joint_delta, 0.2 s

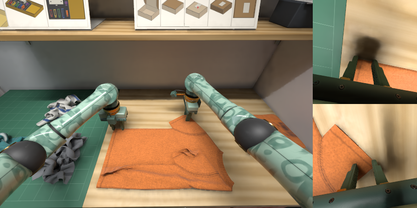R joints 72 6 -46 39 78 -109 -33, 642 -161 794, 0 1 -100, 100 0 0, 34. L joints 61 23 -51 75 92 -121 78, 567 187 794, -1 0 -100, 0 -100 0, 34. Torso joints 276. Base. Head 0 43. Camera 174 0 1316, 73 0 -68, 0 -100 0

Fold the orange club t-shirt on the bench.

R499499499496498504497500 L499499500496496504496500 B500500500 E500500
